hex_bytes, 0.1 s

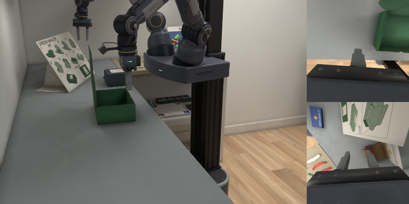R -449 314 2161, -4 100 -7, -100 -4 8, 44. L -96 353 1196, 0 100 0, -21 0 98, 0. Base. Camera 530, 0 33 95, 100 2 0

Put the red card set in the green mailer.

7018A583A8227DC757989800800800800800800FC0800800800
